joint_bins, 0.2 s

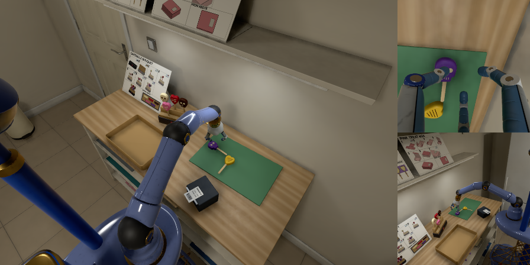R joints -19 57 -7 63 8 44 29, 708 174 70, 27 7 -96, 91 -33 23, 62, tips 0 -39 147, 34 19 147, -33 19 147. Torso joints 588. Base. Camera 12 -321 1026, 50 46 -74, 67 -74 -1

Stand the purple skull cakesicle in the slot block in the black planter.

133 133 135 115 123 146 105 114 128 128 128 128 128 128 128 128 128 128 128 128 128
